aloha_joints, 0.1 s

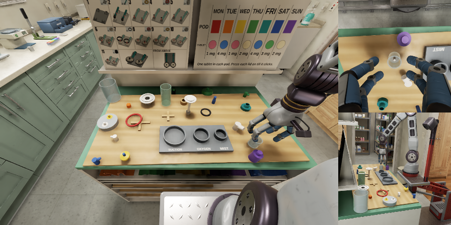R joints 32 3 141 0 37 -122, 562 -165 90, -1 0 -100, 0 100 0, 58, tips 18 -40 147, 18 34 147, -18 34 147, -18 -34 147. Torso joints 380. Base. Head 0 47. Camera 303 190 491, 68 0 -73, 0 -100 0
[0.550, 0.052, 2.457, -0.001, 0.638, -2.121, 0.46, 0.018, -0.040, 0.147, 0.018, 0.034, 0.147, -0.018, 0.034, 0.147, -0.018, -0.034, 0.147, 0.380, 0.000, 0.000, 0.000, 0.002, 0.822]

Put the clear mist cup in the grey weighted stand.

[0.551, 0.052, 2.457, 0.001, 0.639, -2.123, 0.38, 0.018, -0.035, 0.147, 0.018, 0.030, 0.147, -0.018, 0.030, 0.147, -0.018, -0.030, 0.147, 0.380, 0.000, 0.000, 0.000, 0.001, 0.822]
